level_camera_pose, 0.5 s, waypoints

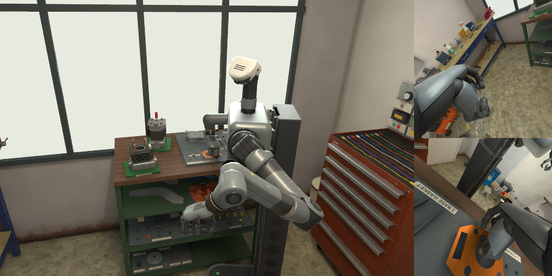R 60 926 1685, -4 100 0, 23 0 -97, 5, tips 17 30 107, 25 58 108, 6 44 70, -13 40 63. L -19 672 739, 0 100 0, 97 0 -25, 10, tips 18 -28 107, 26 -65 109, 6 -44 75, -13 -40 67. Camera 957, 1 43 90, 100 -2 0
R515732671496600500523500403005t500500500i500500500m500500500r500500500 L495668435500600500597500475010t500500500i500500500m500500500r500500500

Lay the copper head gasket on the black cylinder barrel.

R515729671496600499523500403000t501507498i500493498m500500498r500501498
